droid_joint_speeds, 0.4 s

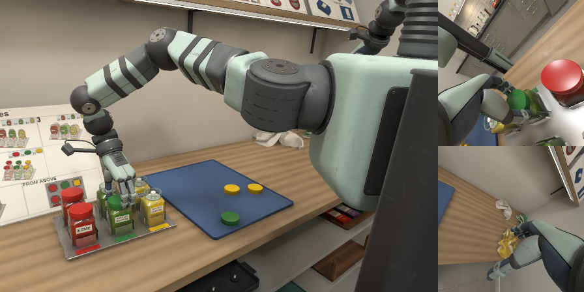R joints 153 25 62 115 66 -15 -3, 462 -103 396, 0 0 -100, 100 0 0, 81, tips 13 -10 103, 18 89 104, 3 90 105, -11 90 102. L joints 108 38 -55 76 -70 -58 -145, 249 522 92, -1 -1 -100, 67 74 -1, 46, tips 20 -6 104, 19 -65 105, 4 -65 106, -8 -36 47. Torso joints 771. Base. Camera -428 333 485, 94 -6 -33, -4 -100 7

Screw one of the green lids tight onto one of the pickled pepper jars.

[0.00, 0.00, 0.00, 0.00, 0.00, 0.00, 0.00, 0.00, 0.000, 0.000, 0.000, 0.000, 0.000, 0.000, 0.000, 0.000, 0.000, 0.000, 0.000, 0.000, 0.38, 0.12, 0.04, 0.06, 0.01, -0.19, 0.43, 0.31, -0.003, 0.014, 0.000, 0.000, -0.016, 0.000, 0.001, -0.019, -0.001, 0.000, 0.001, 0.004, 0.000, 0.000, 0.000, 0.000]
